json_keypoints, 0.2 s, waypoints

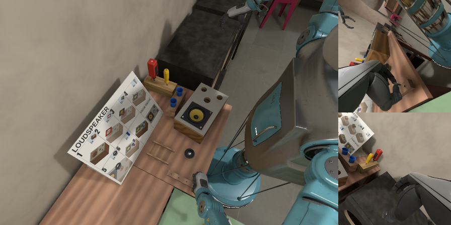R 332 -460 1137, 0 0 -100, 100 0 0, 57, tips 15 11 124, 21 82 125, 4 83 125. L 310 268 840, 34 3 -94, -8 100 0, 0, tips 18 -36 106, 19 -56 108, 7 -44 67. Base. Camera 378 436 1734, 15 -48 -87, -95 -30 0
{"right": {"points": [331.6, -460.0, 1257.2, 293.3, -460.1, 1137.2, 370.1, -460.0, 1137.2], "thumb": [15.3, 10.8, 124.0], "index": [21.1, 82.4, 125.2], "middle": [4.1, 82.9, 125.0]}, "left": {"points": [269.0, 264.6, 952.9, 309.4, 277.8, 840.2, 311.1, 257.9, 840.3], "thumb": [17.5, -35.8, 106.1], "index": [18.5, -56.1, 108.1], "middle": [6.6, -44.3, 67.4]}, "base": [0.0, 0.0, 0.000]}

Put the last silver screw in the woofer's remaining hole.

{"right": {"points": [331.7, -460.2, 1257.0, 293.2, -460.3, 1137.0, 370.1, -460.2, 1137.0], "thumb": [15.3, 10.7, 124.4], "index": [21.1, 82.9, 125.6], "middle": [4.1, 82.9, 125.3]}, "left": {"points": [285.9, 207.4, 996.4, 327.8, 215.4, 883.8, 327.0, 195.4, 883.8], "thumb": [17.6, -37.6, 105.4], "index": [19.5, -53.1, 107.1], "middle": [6.6, -44.5, 67.6]}, "base": [-0.1, 0.2, -0.001]}
